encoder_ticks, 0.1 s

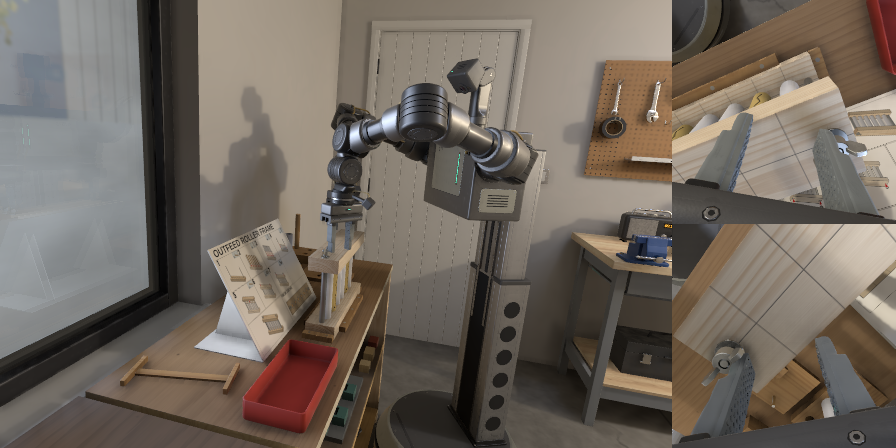R joints 108 5 -110 103 -69 13 -113, 473 -41 253, 0 0 -100, 87 50 0, 48. L joints 109 28 -115 103 -71 13 102, 528 226 254, 0 0 -100, 88 48 0, 48. Torso joints 822. Camera 735 1253 545, -18 -96 -21, -98 17 6
3273,2103,799,3220,1268,2200,767,48,3285,2371,736,3216,1242,2191,3203,48,822

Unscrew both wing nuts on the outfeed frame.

3272,2082,814,3234,1267,2192,807,48,3278,2338,739,3177,1243,2201,3188,48,822
